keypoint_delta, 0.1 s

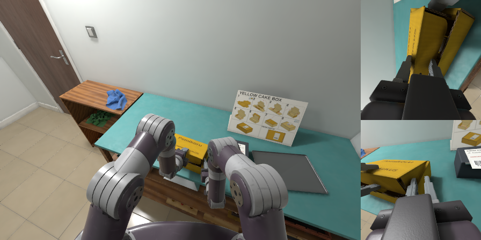R 151 740 446, 0 26 96, 100 2 0, 20. L 25 717 481, 34 59 73, -25 81 -54, 45. Base. Camera 1632, 0 69 73, 100 0 0

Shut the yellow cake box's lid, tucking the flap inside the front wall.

R500505500496510497505509497 L507491503493513481495529486 B500500500
